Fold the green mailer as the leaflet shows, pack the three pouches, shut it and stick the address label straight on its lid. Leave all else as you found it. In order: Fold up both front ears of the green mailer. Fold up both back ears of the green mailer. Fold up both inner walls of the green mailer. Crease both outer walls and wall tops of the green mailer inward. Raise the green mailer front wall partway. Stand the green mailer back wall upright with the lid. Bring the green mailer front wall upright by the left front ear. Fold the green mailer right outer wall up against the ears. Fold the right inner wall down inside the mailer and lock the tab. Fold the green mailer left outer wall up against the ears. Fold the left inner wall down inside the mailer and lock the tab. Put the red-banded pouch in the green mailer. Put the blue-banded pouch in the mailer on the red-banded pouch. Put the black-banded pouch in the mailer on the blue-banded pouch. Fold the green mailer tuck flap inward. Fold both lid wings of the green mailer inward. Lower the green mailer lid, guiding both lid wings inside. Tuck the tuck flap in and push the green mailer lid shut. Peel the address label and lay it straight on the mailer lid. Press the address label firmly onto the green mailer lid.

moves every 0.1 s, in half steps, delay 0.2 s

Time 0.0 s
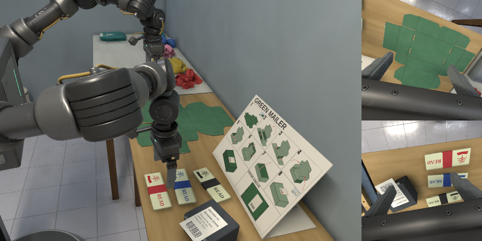C532 R494641400500600500464500593110e472556345 L476613518500600500464500593110e413539526

hold
R500494500 L500494500
R500482500e500482500 L500482500e500482500
R500466500e500464500 L498466500e500464502
R498452500e500454500 L498452500e500454500
R498446500e498452500 L498446500e499454496
R500450500e498454500 L500450500e499456496
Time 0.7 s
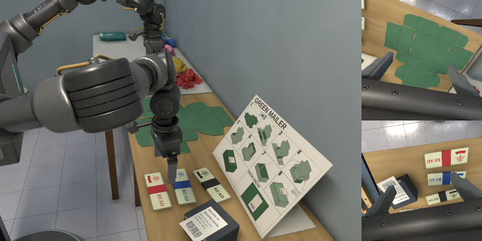C532 R494634400500600500464500593110e472549345 L476606518500600500464500593110e413532525

R500458500e500458500 L500458500e500458498
R500462500e502462500 L500462500e500460502
R500466502e502464500 L500466502e501462504
R498480500e504472501 L500478502e501472506
R498494500
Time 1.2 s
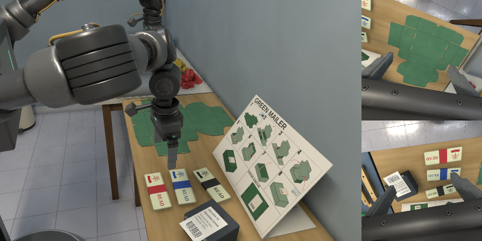C532 R494622400500600500464500593110e472538345 L476595518500600500464500593110e413521525

hold
hold
hold
hold
B500500502
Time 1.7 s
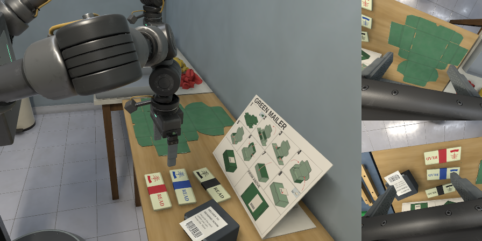C532 R494622400500600500464500593110e472536345 L477594518500600500464500593110e413520526

B500500507
B501500516
B502500525
R501498504 L499502504 B502500533
L499502506 B502500540
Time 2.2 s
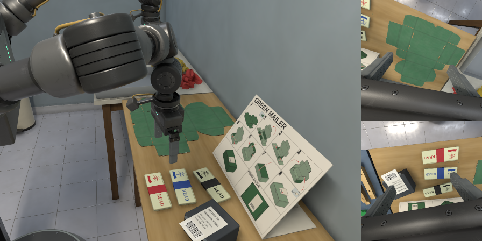C532 R495621406500600500460500592110e476536350 L473594524500600500460500592110e409520528

R499498504 L497500503 B502500547
B503500553
B503500560
R499500502 L499500502 B503500565
B503500570
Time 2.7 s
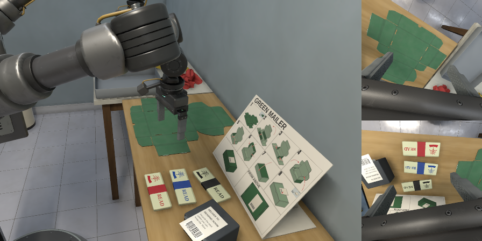C532 R497621435500600500444500583110e489536376 L453594546500600500444500583110e390520539

B504500573
L496498500 B504500577
B505500581
B505500582
L499500502 B504500582
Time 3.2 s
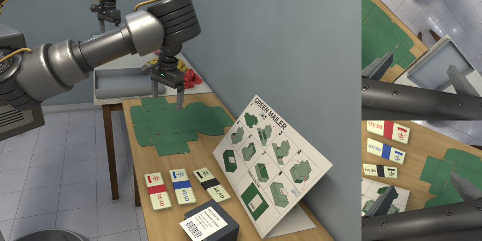C532 R490621478500600500423500563110e499536419 L416594572500600500423500564110e358519547

B504500582
B504500582
R499498498 B504500581
B504500577
B505500575
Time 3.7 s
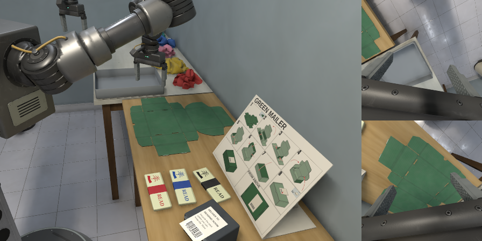C532 R469621519500600500407500537110e495536466 L370594587500600500407500537110e322520545

B504500570
B503500566
L501498497 B503500560
B503500553
R501500498 B503500547
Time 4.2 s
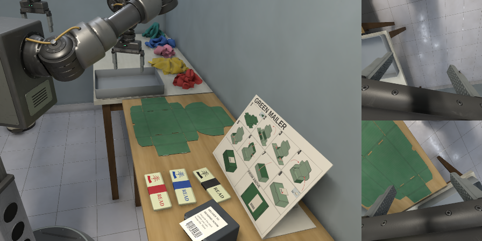C532 R442621549500600500401500512110e481536504 L329594588500600500401500512110e294520535

B502500540
R504500499 L504500501 B502500532
B502500524
B501500515
R504500497 B500500507
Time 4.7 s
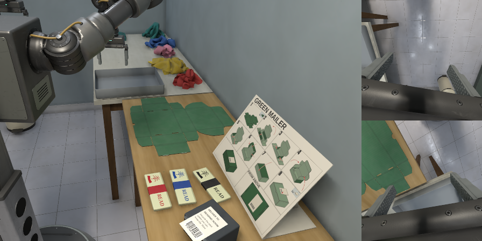C532 R425621561501600500400501497110e470536522 L308594584500600500400500498110e280520527

B505500501
B516500499
L503502504 B529500500
B541500501
B550500501
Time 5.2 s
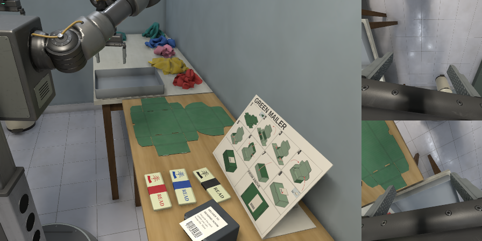C532 R424620567500600501400500496110e469536530 L307593589500600501400500497110e279520533

B556500501
B558500501
B557500500
B550500500
B542500500
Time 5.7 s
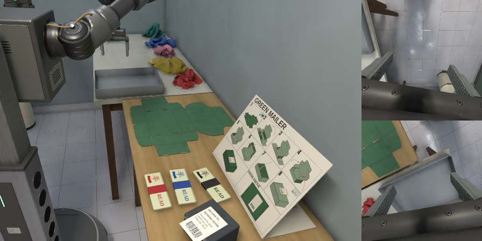C532 R423621598500600500400500496110e468536559 L305594620500600500400500497110e278520562

B530500500
B518500500
B506500498
B500500493
B499500485
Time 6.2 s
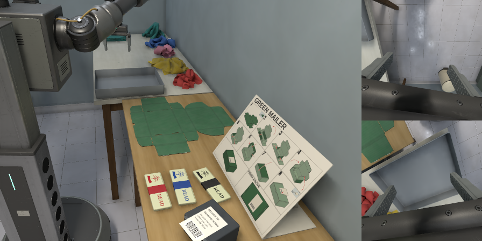C532 R422622613500600500400500496110e467536574 L305595635500600500400500496110e278520577

B501500476
B502500469
L505502505 B502500463
B502500457
R501498496 B503500450
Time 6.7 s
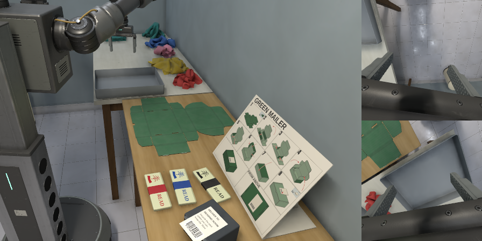C532 R434622606500600500400500505110e475536563 L319594639500600500400500506110e287520583

B503500443
R503500497 L502500499 B503500438
B503500433
B504500430
L501498497 B504500425
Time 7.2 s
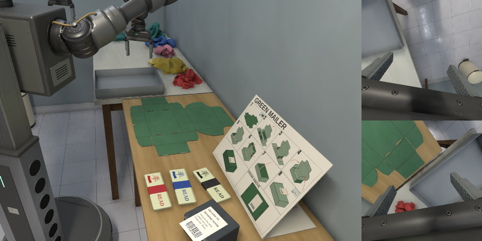C532 R459621586500600500404500527110e491537535 L354594643500600500404500527110e310520597

B504500423
B504500421
B504500417
B504500418
B504500416
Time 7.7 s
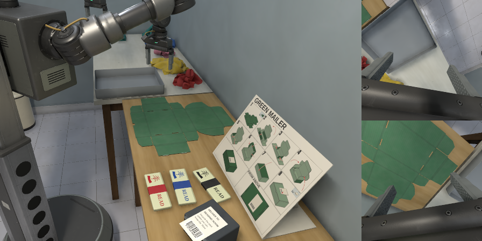C532 R485621552500600500416500554110e500536495 L401594637500600500416500554110e346520606

B504500418
B504500419
B505500420
B505500422
B504500426
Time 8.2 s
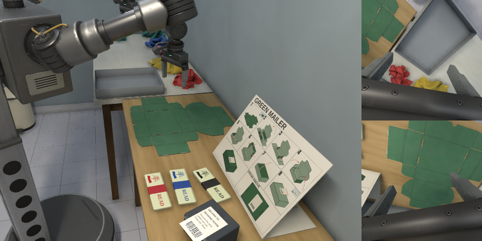C532 R500621510500600500437500577110e497537451 L447594617500600500437500577110e385520604

B503500430
B503500436
L497498501 B503500440
B503500447
L499500504 B503500453
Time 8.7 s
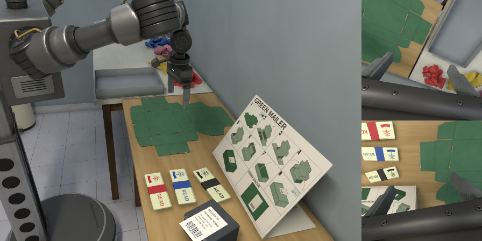C532 R502621472500600500458500591110e484537416 L478594590500600500459500591110e415520593

B503500459
R499500504 B502500466
L498500502 B501500474
B501500482
B501500489
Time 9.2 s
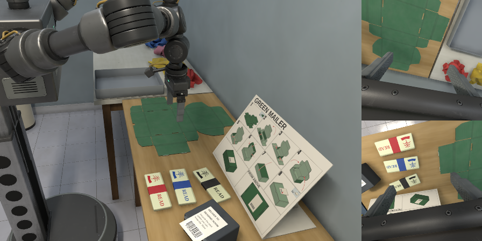C532 R499622452500600500472500596110e473537399 L493594571500600500472500596110e430520584

R500498504 L498500504
hold
hold
R500500500
hold
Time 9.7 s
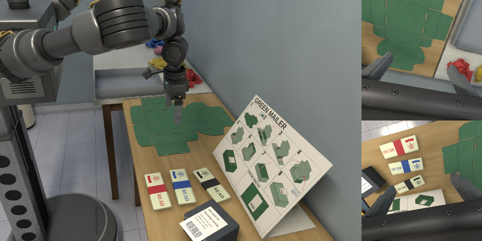C532 R499621450500600500474500597110e472536397 L494594569500600500474500597110e432520583

hold
hold
R497502506500488496497e497490506 L494506503502512498497
R495506510499474494490e495480510 L487516505505526494490
R491510515497460490500e497484512 L479524510507542491500
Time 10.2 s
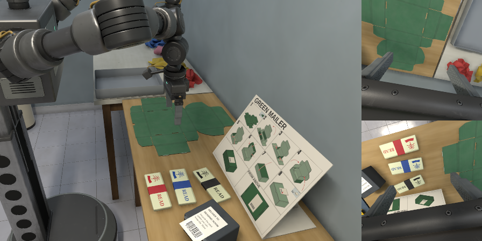C532 R499622450501600500471501596109e472536398 L494594569500600501478499597110e432519584

R486514523497446486492e501494508 L473532514509556487486
R485518527498436482500e503500506 L469538513509564485500
R485520527498434482492e504502504 L469538511509568485492
R483520527497434484500e504506504 L469540509511568487500
R485520527497434484492e506508505 L469540509511568487491
